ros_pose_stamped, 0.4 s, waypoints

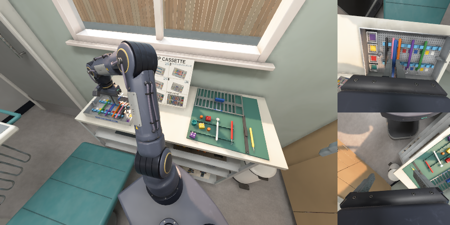R 413 -167 309, 0 0 -100, 0 100 0, 110. L 77 646 96, 0 0 -100, -61 80 0, 9. Base. Head 52 52. Camera 18 60 621, 39 49 -78, 78 -62 0
right_pose: {position: {x: 0.4129, y: -0.1667, z: 0.3091}, orientation: {x: 0.000, y: -1.000, z: 0.000, w: 0.001}}
right_gripper: {position: 0.1100}
left_pose: {position: {x: 0.0769, y: 0.6462, z: 0.0959}, orientation: {x: -0.320, y: 0.947, z: -0.002, w: 0.000}}
left_gripper: {position: 0.0087}
base: {forward: 0.0000, left: 0.0000, turn_left: 0.000}
head: {pan: 0.899, tilt: 0.901}

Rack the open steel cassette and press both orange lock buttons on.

right_pose: {position: {x: 0.4126, y: -0.1659, z: 0.3095}, orientation: {x: 0.000, y: -1.000, z: 0.000, w: 0.000}}
left_pose: {position: {x: 0.0258, y: 0.7166, z: 0.0733}, orientation: {x: -0.322, y: 0.947, z: 0.001, w: 0.001}}
left_gripper: {position: 0.0059}
base: {forward: 0.0000, left: -0.0001, turn_left: 0.000}
